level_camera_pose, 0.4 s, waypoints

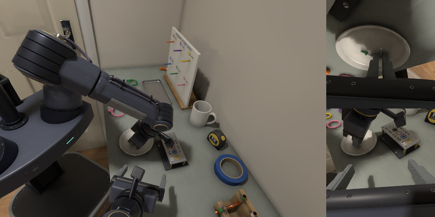R -12 509 257, 18 54 82, 98 0 -22, 110. L -62 571 419, -41 88 22, -48 0 -88, 7. Camera 591, 6 67 74, 100 -9 0
R497627314518554582598500478110 L484643355459588522452500412007

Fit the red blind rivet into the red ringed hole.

L485643354460589522452500412008
